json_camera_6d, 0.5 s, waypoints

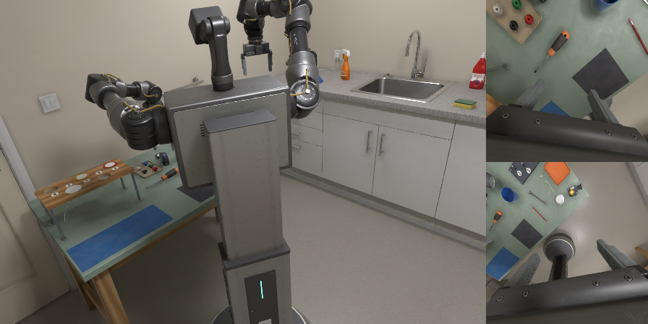R 68 -421 1524, 10 88 47, 96 -21 19, 110. L -379 -70 1595, 11 84 54, 98 1 -22, 84. Base. Camera 870, -10 -88 -47
{"right": {"position": [0.068, -0.421, 1.524], "rotation": [-0.265, -0.433, 0.862, 0.959, -0.209, 0.190], "gripper": 0.110}, "left": {"position": [-0.379, -0.070, 1.595], "rotation": [0.187, -0.547, 0.816, 0.976, 0.012, -0.215], "gripper": 0.084}, "base": [0.000, 0.000, 0.000]}

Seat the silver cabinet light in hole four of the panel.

{"right": {"position": [0.068, -0.421, 1.523], "rotation": [-0.265, -0.433, 0.862, 0.959, -0.208, 0.190], "gripper": 0.110}, "left": {"position": [-0.251, -0.031, 1.644], "rotation": [0.261, -0.477, 0.839, 0.960, 0.040, -0.276], "gripper": 0.083}, "base": [0.000, 0.000, -0.001]}
